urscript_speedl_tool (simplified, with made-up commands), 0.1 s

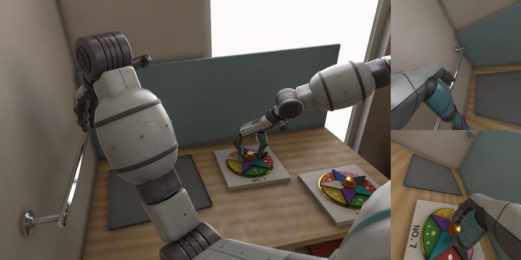R 180 652 921, -1 100 1, -93 -1 36, 34, tips 22 31 153, 33 85 154, 9 85 154. L -256 363 641, 0 100 0, 74 0 -67, 119, tips 21 14 152, 30 -130 154, 6 -130 154. Base. Camera 723, -3 50 87, 100 5 0

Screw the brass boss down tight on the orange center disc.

right: speedl(in_tool([-0.003, -0.003, 0.001, 0.01, 0.09, -0.84]), a=5)
right: rq_move(182)
right: set_thumb([0.000, 0.000, 0.000])
right: set_index([0.000, 0.000, 0.000])
right: set_middle([0.000, 0.000, 0.000])
left: speedl(in_tool([0.000, 0.000, 0.000, 0.00, 0.00, 0.00]), a=5)
left: rq_move(0)
left: set_thumb([0.000, 0.000, 0.000])
left: set_index([0.000, 0.000, 0.000])
left: set_middle([0.000, 0.000, 0.000])
set_base([0.000, 0.000, 0.00])
